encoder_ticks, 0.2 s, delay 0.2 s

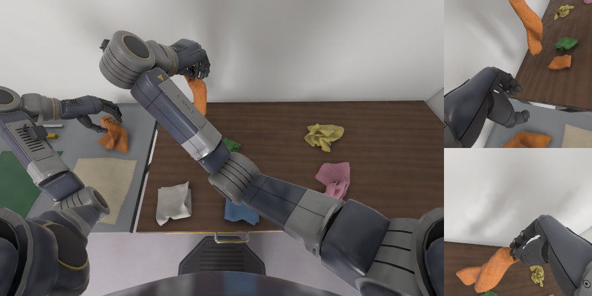R joints -45 63 -9 68 -53 -104 53, 557 83 1152, 36 -19 -91, 80 -43 41, 0, tips 15 40 125, 22 51 126, 8 51 125, -13 47 122, -28 49 109. L joints 45 43 -5 77 59 -109 -66, 495 372 1002, 15 -19 -97, -61 75 -25, 40, tips 15 -19 125, 21 -74 126, 4 -75 125, -12 -75 122, -28 -77 109. Torso joints 623. Base. Head 0 57. Camera 103 3 1471, 54 0 -84, 0 -100 0
1532,2763,1942,2818,1443,863,2647,0,15,40,125,22,51,126,8,51,125,-13,47,122,-28,49,109,2562,2533,1997,2928,2721,806,1293,40,15,-19,125,21,-74,126,4,-75,125,-12,-75,122,-28,-77,109,623,0,0,2048,2047,2701

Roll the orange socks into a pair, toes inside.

1532,2763,1941,2818,1443,863,2647,0,20,82,101,18,26,114,5,40,119,-13,47,122,-28,49,109,2562,2533,1997,2928,2721,806,1293,39,15,-19,125,21,-74,126,4,-75,125,-12,-76,122,-28,-78,109,623,0,0,2048,2047,2701
